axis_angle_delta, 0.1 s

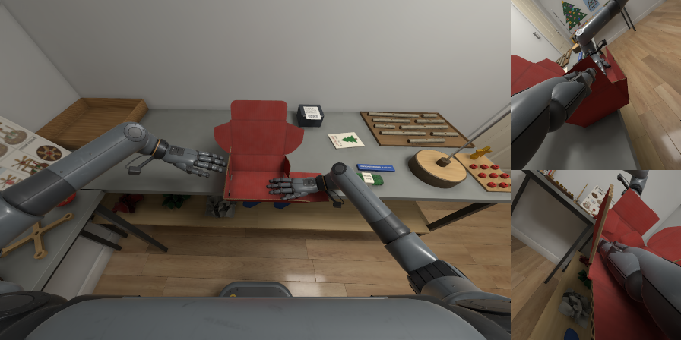R 483 -140 730, 3 41 -91, 7 91 41, 29, tips 59 103 74, 33 143 96, 6 153 101, -22 144 97. L 488 208 880, 1 -17 -99, -10 98 -17, 28, tips 57 -103 74, 33 -143 96, 6 -153 101, -22 -145 97. Base. Head 0 52. Camera 123 0 1371, 62 0 -78, 0 -100 0

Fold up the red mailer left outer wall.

right position: -0.4 -0.3 -1.4; rotation: -0.94 0.31 0.14 4.2; gripper: 1.3; thumb: 0.0 0.0 0.0; index: -0.1 -0.9 0.8; middle: 0.0 -1.4 1.3; ring: 0.1 -0.5 0.5
left position: 0.4 -2.0 0.8; rotation: 0.98 0.12 -0.17 8.7; gripper: 2.9; thumb: 0.0 0.0 0.0; index: 0.0 0.0 0.0; middle: 0.0 -0.1 -0.1; ring: 0.0 0.0 0.0
base: 0.0 0.0 0.0
head: -0.1 -0.1
